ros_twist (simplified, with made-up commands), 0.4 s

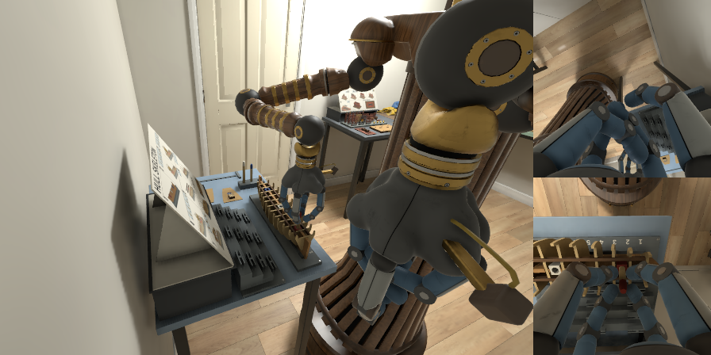R 439 -14 143, 1 3 -100, 71 71 2, 24, tips 0 -22 179, 22 0 179, 0 22 179, -22 0 179. L 581 412 356, -1 0 -100, 94 35 -1, 6, tips 0 18 170, -25 0 113, -1 -7 177, 15 0 151. Base. Camera 812 545 645, -36 -80 -49, -92 39 4

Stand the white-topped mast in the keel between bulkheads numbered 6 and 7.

right_twist: {linear: {x: 0.005, y: -0.056, z: 0.075}, angular: {x: 0.00, y: 0.00, z: 0.00}}
right_gripper: {position: 0.024}
right_thumb: {thumb_x: 0.000, thumb_y: 0.000, thumb_z: 0.000}
right_index: {index_x: 0.000, index_y: 0.000, index_z: 0.000}
right_middle: {middle_x: 0.000, middle_y: 0.000, middle_z: 0.000}
right_ring: {ring_x: 0.000, ring_y: 0.000, ring_z: 0.000}
left_twist: {linear: {x: 0.000, y: 0.001, z: 0.000}, angular: {x: 0.00, y: 0.00, z: 0.00}}
left_gripper: {position: 0.006}
left_thumb: {thumb_x: 0.000, thumb_y: -0.001, thumb_z: -0.009}
left_index: {index_x: 0.000, index_y: 0.000, index_z: 0.000}
left_middle: {middle_x: 0.000, middle_y: 0.000, middle_z: 0.000}
left_ring: {ring_x: 0.000, ring_y: 0.000, ring_z: 0.000}
cmd_vel: {linear: {x: 0.000, y: 0.000}, angular: {z: 0.000}}
